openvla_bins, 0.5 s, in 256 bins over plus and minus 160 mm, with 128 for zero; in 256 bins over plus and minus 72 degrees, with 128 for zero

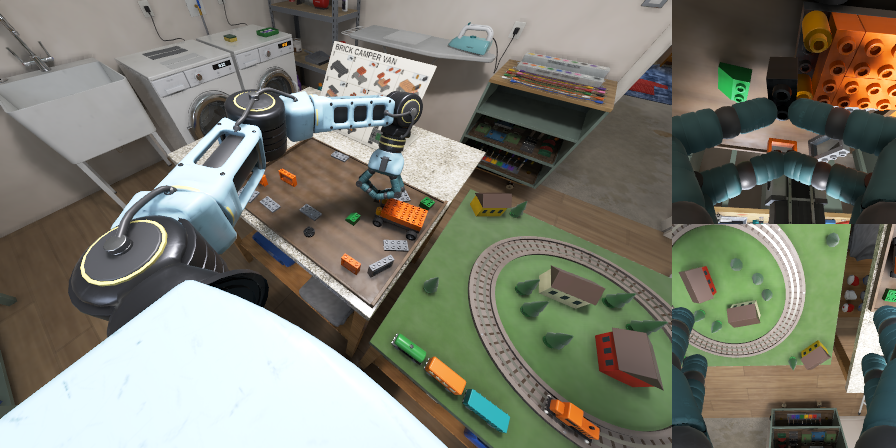R 444 -90 201, 0 61 80, -76 -51 39, 112, tips 19 -66 131, 19 66 131, -19 66 131, -19 -66 131. L 108 -65 602, -15 84 52, 92 32 -24, 5, tips 19 10 109, 19 -12 109, -19 -5 107, -19 5 107. Base. Head 40 53. Camera 1408, 0 -60 -80

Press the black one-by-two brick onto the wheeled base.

128 128 128 128 128 128 255 128 128 128 128 128 128 128 128 128 128 128 128 129 134 134 128 128 129 0 128 131 130 128 124 131 128 124 131 128 132 132 128 128 128 128 128
